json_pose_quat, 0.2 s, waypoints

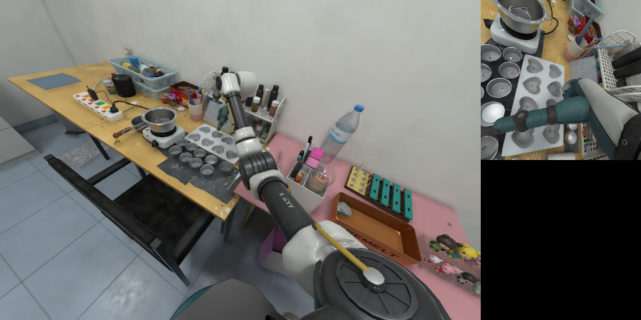R 664 -428 115, -21 1 -98, 98 -4 -21, 96, tips 95 -23 82, 20 42 63, 4 136 116, -12 104 122, -21 37 55. Base. Head -38 36. Camera 169 -58 543, 49 -49 -72, -60 -79 13
{"arm": {"position": [0.664, -0.428, 0.115], "rotation": [0.076, -0.718, -0.688, 0.072], "gripper": 0.096, "thumb": [0.095, -0.023, 0.082], "index": [0.020, 0.042, 0.063], "middle": [0.004, 0.136, 0.116], "ring": [-0.012, 0.104, 0.122], "little": [-0.021, 0.037, 0.055]}, "base": [0.000, 0.000, 0.000], "head": [-0.661, 0.628]}

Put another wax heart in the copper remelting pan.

{"arm": {"position": [0.649, -0.448, 0.163], "rotation": [0.030, -0.672, -0.735, 0.080], "thumb": [0.095, -0.023, 0.083], "index": [0.020, 0.041, 0.064], "middle": [0.004, 0.141, 0.112], "ring": [-0.013, 0.099, 0.123]}}
